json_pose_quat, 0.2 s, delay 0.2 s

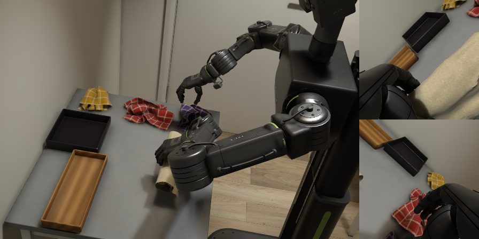R 390 -203 152, 0 0 -100, 100 0 0, 36, tips 12 15 104, 18 64 105, 3 64 105, -11 64 102, -23 66 92. L 412 46 86, 3 -2 -100, -100 5 -3, 40, tips 14 -12 105, 18 -65 105, 3 -65 105, -11 -63 103, -23 -62 92. Base. Camera 336 1093 1111, 5 -78 -63, -98 -15 11
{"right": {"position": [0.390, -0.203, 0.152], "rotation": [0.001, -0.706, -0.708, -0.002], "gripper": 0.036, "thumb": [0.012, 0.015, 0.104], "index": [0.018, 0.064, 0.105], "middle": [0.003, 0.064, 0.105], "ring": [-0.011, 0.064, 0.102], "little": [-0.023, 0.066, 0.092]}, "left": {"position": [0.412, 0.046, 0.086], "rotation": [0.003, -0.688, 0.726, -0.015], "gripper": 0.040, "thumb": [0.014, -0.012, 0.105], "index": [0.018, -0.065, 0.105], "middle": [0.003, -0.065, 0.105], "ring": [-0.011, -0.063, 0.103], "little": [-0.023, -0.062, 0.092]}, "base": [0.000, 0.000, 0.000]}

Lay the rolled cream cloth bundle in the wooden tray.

{"right": {"position": [0.390, -0.204, 0.152], "ring": [-0.010, 0.064, 0.102]}, "left": {"position": [0.424, 0.051, 0.102], "rotation": [0.007, -0.692, 0.721, -0.019], "gripper": 0.026, "thumb": [0.013, -0.021, 0.103], "index": [0.018, -0.062, 0.105], "middle": [0.003, -0.064, 0.105], "ring": [-0.010, -0.060, 0.102]}}
